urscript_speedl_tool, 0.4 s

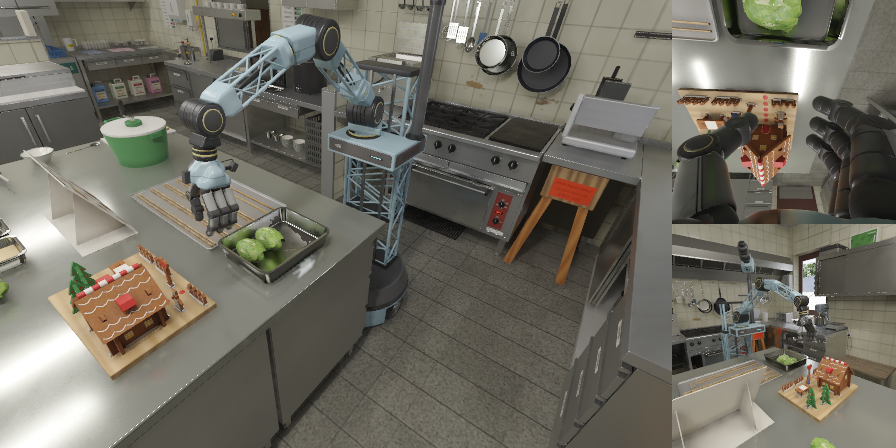R -339 539 787, -8 99 -15, 80 -3 -61, 70, tips 0 -47 176, 30 45 178, 0 46 178, -30 45 178. Base. Camera 794, 2 57 82, 100 -3 0

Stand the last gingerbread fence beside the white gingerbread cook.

halt
